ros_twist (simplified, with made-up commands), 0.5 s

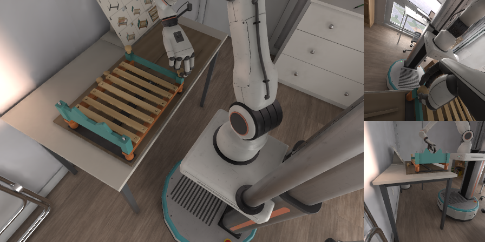R 431 -201 937, 0 0 -100, -90 44 -1, 23, tips 19 44 176, 34 86 176, 9 91 177, -15 61 80, -31 59 72. Base. Camera 81 421 1617, 24 -48 -84, -83 -55 8

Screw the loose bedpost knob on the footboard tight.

twist: {linear: {x: 0.000, y: 0.001, z: 0.000}, angular: {x: 0.00, y: 0.00, z: 0.00}}
gripper: {position: 0.031}
thumb: {thumb_x: -0.004, thumb_y: -0.023, thumb_z: 0.002}
index: {index_x: 0.001, index_y: 0.014, index_z: 0.002}
middle: {middle_x: 0.001, middle_y: 0.016, middle_z: 0.003}
ring: {ring_x: 0.000, ring_y: 0.000, ring_z: 0.000}
little: {little_x: 0.000, little_y: 0.000, little_z: 0.000}
cmd_vel: {linear: {x: 0.000, y: 0.000}, angular: {z: 0.000}}
